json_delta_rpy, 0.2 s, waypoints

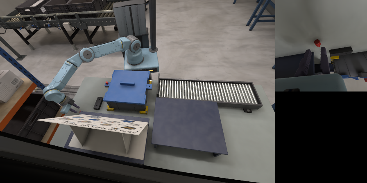R 575 -420 49, 8 41 -91, -98 18 0, 27. Base. Camera 1034 102 813, -59 -8 -80, 2 99 -12

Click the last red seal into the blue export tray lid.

{"arm": {"position": {"x": -1.4, "y": 0.4, "z": -8.9}, "rotation": {"roll": 0.0, "pitch": 0.0, "yaw": 0.1}}, "base": {"forward": 0.0, "left": -0.2, "turn_left": 0.0}}
